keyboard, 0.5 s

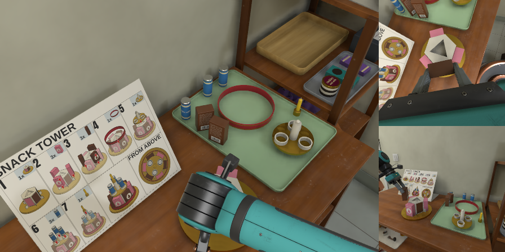R 55 738 425, 13 87 48, 97 -1 -25, 53. Camera 918, -1 75 66, 100 1 0

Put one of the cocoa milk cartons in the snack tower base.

> d1 f70 w4 x6
